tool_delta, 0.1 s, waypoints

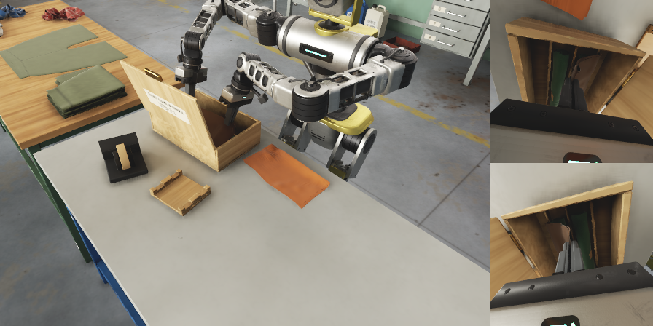R -203 677 1128, -15 96 -25, 65 28 71, 2. L -54 676 994, -32 94 -8, -64 -28 -71, 2. Base. Camera 780, 0 66 76, 100 0 0

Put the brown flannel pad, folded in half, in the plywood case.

R501529516491500500498 L502471516509500498498
